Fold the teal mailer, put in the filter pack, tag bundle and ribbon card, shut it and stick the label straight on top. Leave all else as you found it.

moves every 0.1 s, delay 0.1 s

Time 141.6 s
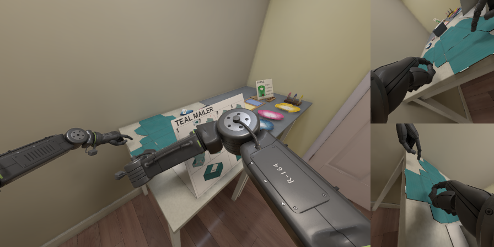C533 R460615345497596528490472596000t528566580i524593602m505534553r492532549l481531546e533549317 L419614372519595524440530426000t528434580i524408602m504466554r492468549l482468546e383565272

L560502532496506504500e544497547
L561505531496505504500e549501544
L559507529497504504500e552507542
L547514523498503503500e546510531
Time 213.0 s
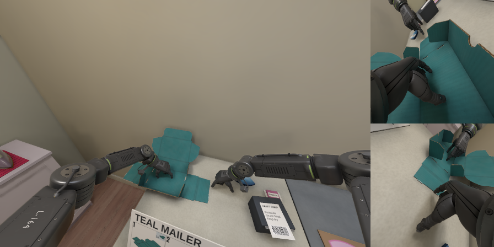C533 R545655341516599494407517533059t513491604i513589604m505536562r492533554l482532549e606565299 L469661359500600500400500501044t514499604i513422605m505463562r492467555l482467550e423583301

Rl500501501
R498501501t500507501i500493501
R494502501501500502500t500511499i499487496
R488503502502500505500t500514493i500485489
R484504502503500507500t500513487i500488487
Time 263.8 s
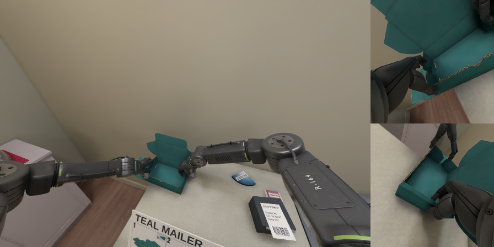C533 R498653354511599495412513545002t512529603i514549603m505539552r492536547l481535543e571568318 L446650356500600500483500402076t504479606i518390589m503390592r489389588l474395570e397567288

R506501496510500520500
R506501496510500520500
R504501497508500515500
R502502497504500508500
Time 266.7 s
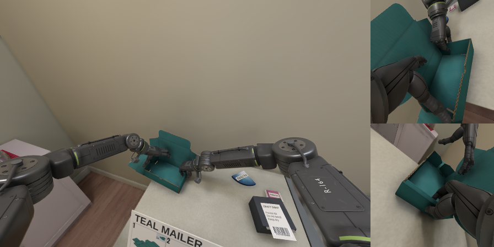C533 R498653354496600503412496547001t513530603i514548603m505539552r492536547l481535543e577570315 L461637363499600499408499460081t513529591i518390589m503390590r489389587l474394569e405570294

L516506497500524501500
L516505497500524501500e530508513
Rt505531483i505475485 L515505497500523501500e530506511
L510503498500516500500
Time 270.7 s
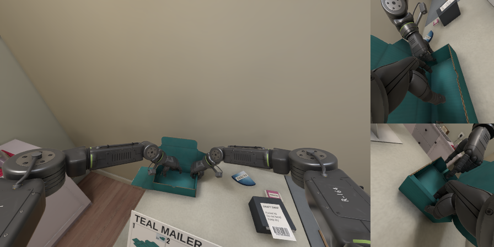C533 R514652351501600500400501503000t515531603i514549603m505539552r492536547l481535543e587576309 L484640348497600500404497471045t513500604i513422605m505463562r492467556l482467550e411566298

R511500495500487500500 L514499482499487499500e509478506
R508499497500491500500 L510499486499490499500e510481505
R504499498500495500500 L506499491e506491503
Le504498502
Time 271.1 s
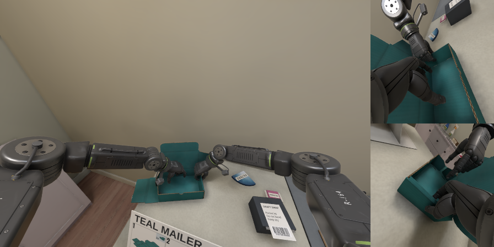C533 R518652350501600501401501486001t514530603i514549603m505539552r492536547l481535543e588578308 L489640342498600499410498456045t513500604i513421605m505463562r492467556l482467550e413558300

hold
hold
hold
L499512502500506500500
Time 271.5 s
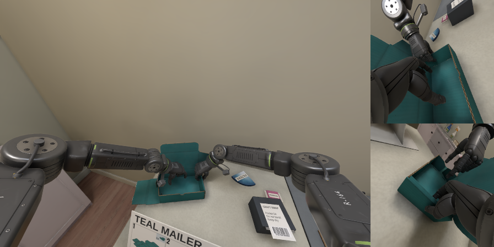C533 R519653350501600501401501485001t515530603i514549603m505539552r492536547l481535543e588578308 L490640341499600499411498454045t513500604i513421605m505463562r492467556l482467550e414558300

Ri505474484 L498525506500512500500
L498535508500516500500
R500499499 L498537508501514500500
L498537504501509500500
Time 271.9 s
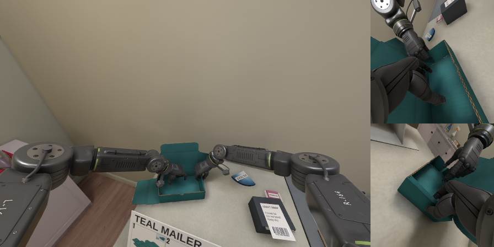C533 R518653350501600501401501485001t515530603i514549603m505539552r492536547l481535543e588578308 L489647343498600499407498464045t513500604i513421605m505463562r492467556l482467550e415566300

L499536501
R500499498500505500500 L499531499
R500499499500509500500 L500524499
R500499499500513501500 L500514499
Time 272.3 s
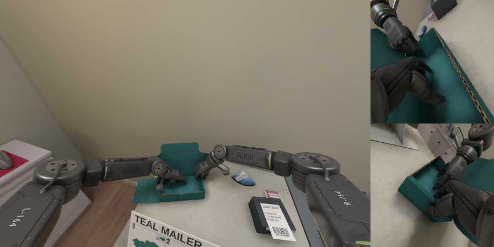C533 R519653350501600501401501486001t515530603i514549603m505539552r492536547l481535543e588578308 L489659344498600499404498471045t513500604i513421605m505463562r492467556l482467550e417578299

R500497499500513502500
R501497500500510506500e509500495
R501496500500505510500 Le506501503
R502496500500502514500
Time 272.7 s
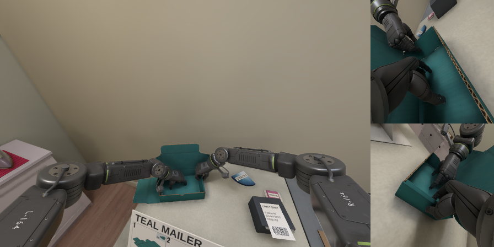C533 R519653351499600500400499500001t512530604i514548603m505539552r492536547l481535543e591577308 L489661345500600500404500471045t513500604i512421605m505463562r492467556l482467550e418580299

R503496500500501514500
R502497500500501510500
hold
R501497500500500502500
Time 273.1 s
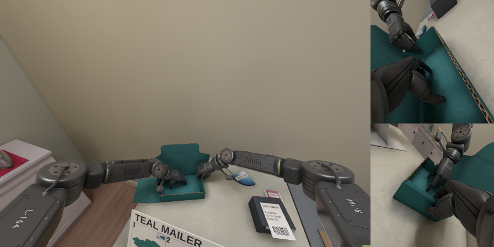C533 R519652351484599500401484502001t512530604i514548603m505539552r492536547l481535543e595582304 L489660346500600500404500471046t513501604i512422605m505463562r492467556l482467550e418579299

Lt500499500
hold
hold
R501499500500501497500 L499498498
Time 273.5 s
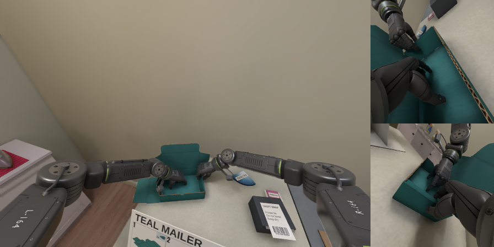C533 R519652351484599500401484502001t512530604i514548603m505539552r492536547l481535543e595582304 L489660346500600500404500471045t513500604i513422605m505463562r492467556l482467550e418579299

R501500500500502494500 L499489498500500501500
R501500500500502494500 L500487497502497496500
L501488495504495489500
L501494493505493485500
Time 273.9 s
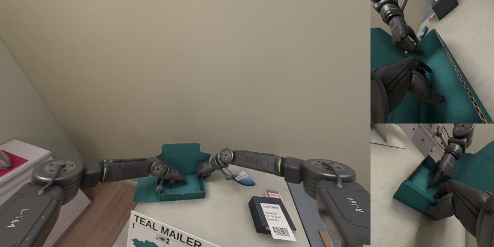C533 R519652350489599501401489504001t512530604i514548603m505539551r492536547l481535543e594580304 L489658344502600501405502470045t513500604i513421605m505463562r492467556l482467550e416577298

R499499498 L501498493505493484500
L501499496504494488500
hold
hold
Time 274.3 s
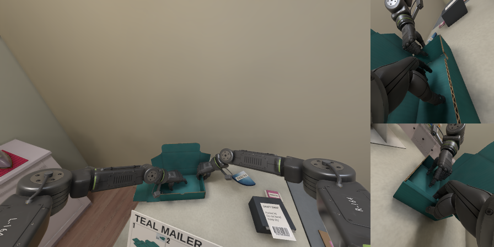C533 R520652350490599501401490504001t512530604i514548603m505539551r492536547l481535543e594579304 L490657343518598508409519463045t513500604i513421605m505463562r492467556l482467550e410582294

hold
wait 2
Lt504498501i500497499m500500501
Lt523485501i502489497m500501513r500500505l500500501
Lt543464491i505472488m498476538r499494526l500500512
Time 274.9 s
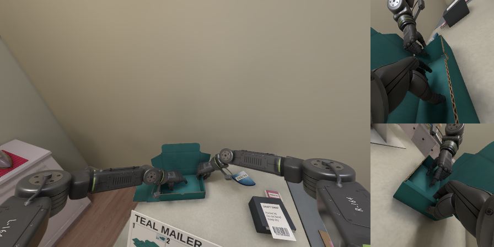C533 R520652350490599501401490504001t512530604i514548603m505539551r492536547l481535543e594579304 L490657343519598508409520463044t516498605i513420605m505464563r492467556l482467550e409582293

Lt543444475i507465480m498432536r496460544l493481534
Lt519435462i507476484m499415510r495423527l484445529
Lt492446465i505488490m501437488r495424500l483437510
Li503493493m501473485l490453489
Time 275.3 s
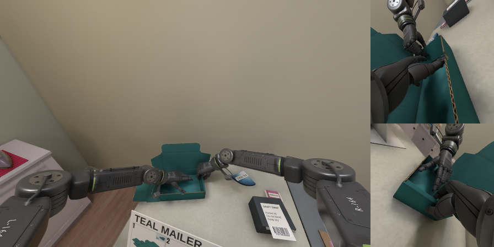C533 R520652350490599501401490504001t512530604i514548603m505539551r492536547l481535543e594579304 L490657343519598508409520463034t565434575i521385587m503390600r488410601l471432588e409582293

Lt488489494i501497497m500494495r499487492l497482490
Lt496502505i501505505m500519511r500505504l500496497
Lt494509512i502513511m500567510r502541515l503519510
Lt487514514i502522516m501586477r505577494l511554506
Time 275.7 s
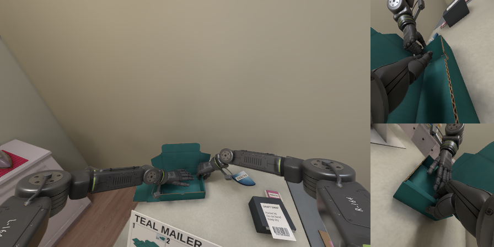C533 R520652350490599501401490504001t512530604i514548603m505539551r492536547l481535543e594579304 L490657343519598508409520463017t549416566i523384586m504390599r486390592l466402577e409582293

Lt480516511m501563454r505571460l515564477
Rt505530485 Lm501523459r506539451l510543460
Lt491504500i500507503m500503482r502507467l506512468
Lt498502500m500500494r499500488l502500488
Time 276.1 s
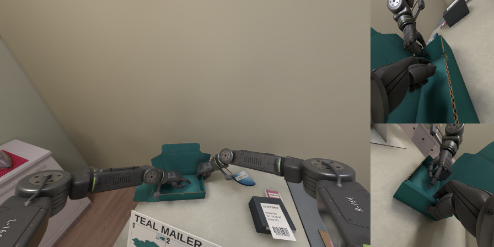C533 R520652350490599501401490504000t512530604i514548603m505539551r492536547l481535543e594579304 L490657343519598508409520463000t528433579i524405600m505467559r492469554l481469551e409582293

Lt500502501m500499495r500499495l501499496
L505502499501500499500t500502501i500501501l501500497
L514509501501501496500l500500498
L523515502502501494500l500500499
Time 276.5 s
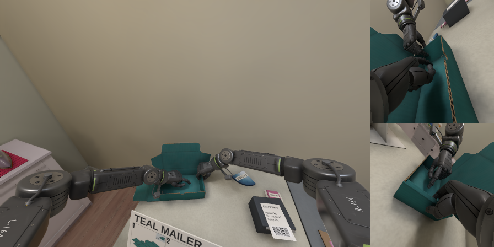C533 R520652350490599501401490504000t512530604i514548603m505539551r492536547l481535543e594579304 L491657343519598508410521463000t528434579i524407602m505466554r492468549l482469547e409583293

L527518504502501493500
L525515503503500494500
L519509502
L513503500
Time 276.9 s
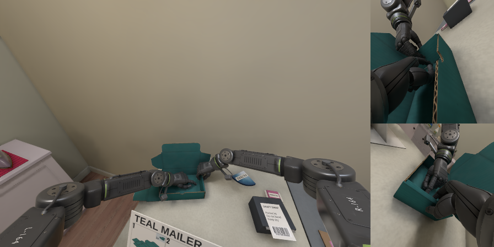C533 R520652350490599501401490504000t512530604i514548603m505539551r492536547l481535543e594579304 L500663345526596510411528465000t528434579i524408602m505466554r492468549l481468546e415594292

Rt506529484 L511500499e510499505
L509500499e509497506
L509500499e509498505
L508500499
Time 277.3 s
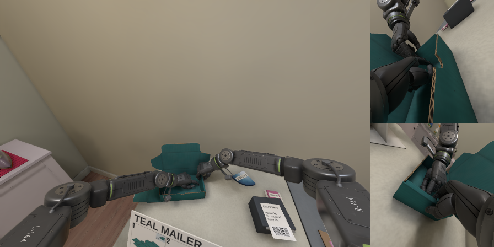C533 R520652350490599501401490504000t512530604i514547603m505539551r492536547l481535543e594579304 L504664346527596511411529464000t528434579i524410603m505466554r492468549l481468546e419594293

hold
hold
hold
L501499499
Li501495498
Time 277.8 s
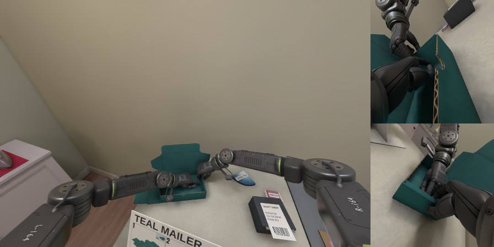C533 R520653351490599501401490504000t512530604i514546603m505539551r492536547l481535543e594579304 L505664346527596511411529464000t528434579i524412604m505466554r492468549l481468546e420594293

Li501494498
Li501493497
L501499499i501492497
R498499498 L502498499i501492497
R497499498 L503498500i501491497
Rt507531484 L504497500i501490496
L504497500
hold
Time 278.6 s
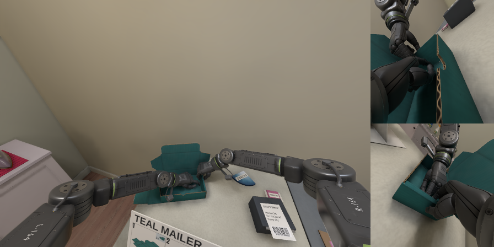C533 R520653351490600501401490504000t512529604i514546603m505539551r492536547l481535543e594579304 L505664346527596511411529465000t528434579i524413604m505466554r492468549l481468546e421594294

R497499498499500500500 Li501487495
Li501485495
Li501485494
Li502483493
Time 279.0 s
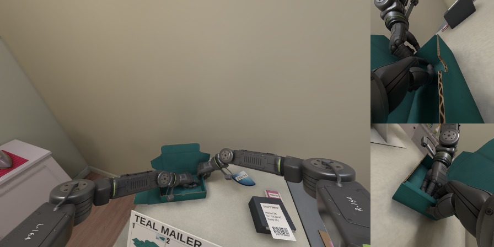C533 R520652351491600501401490504000t512529604i514545603m505539551r492536547l481535543e594579304 L506664346527596511411529465000t528434579i524414604m505466554r492468549l481468546e421594294

Li502483492
R496501497500498498500 L502499499
R496502497500496493500i505478486 Li501483492
R496503497500493488500 L502499499i501484492
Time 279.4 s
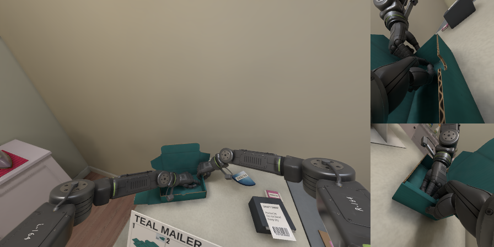C533 R520652351491600501400491503000t512529604i514545602m505539551r492536547l481535543e594579304 L506664346527596511411529465000t528434579i524412604m505466554r492468549l481468546e421594294

R497504498499491485500t508532483 L502499499i501483492
R497504498499492487500 L502499500i501482491
R498503498 Li501481491
R499502497500498496500 L502498500
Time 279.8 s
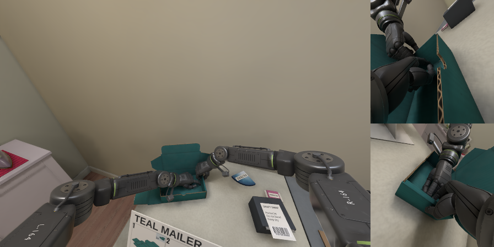C533 R520653351506600501400506495000t514529604i514545602m505538551r492536547l481535543e589576309 L506664346527596511411529465000t528434579i524411603m505466554r492468549l481468546e421595294

Li501482491
Rt506532482i505480487 Li501482491
Li500483492
R498504497t505525489i503486493
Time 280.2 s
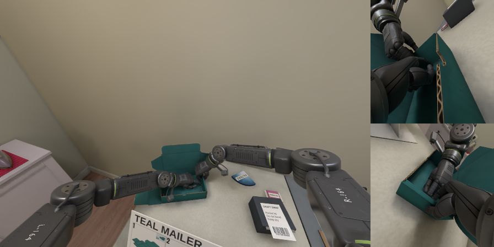C533 R520653351509600501401509493000t514529604i514544602m505538552r492536547l481535543e588575309 L506665346526596511411529465000t528434579i525409602m505466554r492468549l481468546e421595294

R498506497t504519493i502491496 Li500483491
R498508497t504515495i501495498
Rt503513496i500497499 Li500481489
Rt503511497i500499500 Li500482490
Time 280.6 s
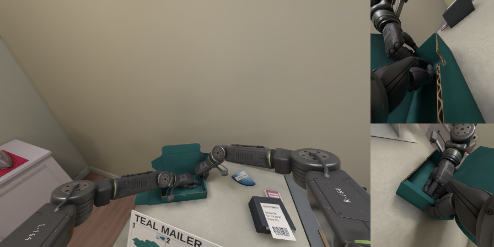C533 R520653351509600501401509493001t514528604i515544602m505538551r492536547l481535543e588575310 L506665346526596511411528465000t528434579i524409603m505466554r492468549l481468546e422595294

Rt503510497i500502501
Rt502510497i499503501 Li500482489
Rt502509497i499503501
Rt500510497
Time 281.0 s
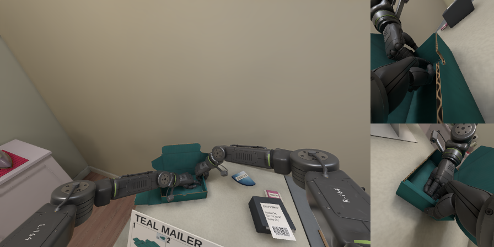C533 R520654351509600501401509493003t514526605i514546603m505538550r492536547l481535543e588575310 L506665346526596511411528465000t528434579i524408602m505466554r492468549l481468546e422595294

Rt500510497i500502500 Li500483491
Rt500509497i500501500 Li500484491
Rt500509498 Li500484492
Ri500501501m500499503r500500501e497500502
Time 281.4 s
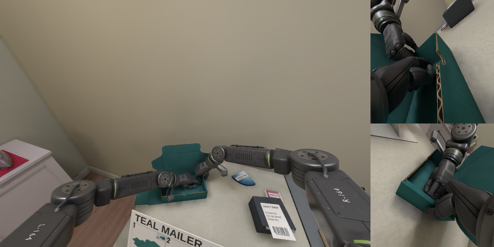C533 R520654351509600501401510493005t513526604i514549603m505538550r492536547l481535543e588575310 L506665346526596511411528465000t528434579i524407601m505466554r492468549l481468546e422595294

R500508498500500499500l501500500 Li501485492
R499511498500500497500m500499504
R500511498
hold
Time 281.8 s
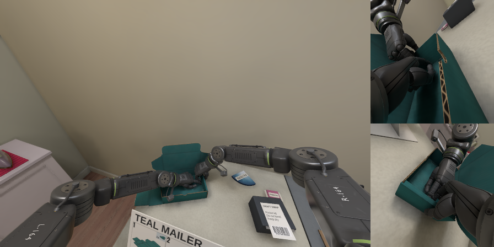C533 R520654351511599501401511493006t512524605i514549604m505538549r492536548l482535543e587574311 L506664347527596511411529465000t528434579i523406601m505466554r492468549l481468546e422595294

R501509498t501511497 Li502488493
Rl500500501
R501509498499500500500 Li503489493
Ri500501500
Li503488493
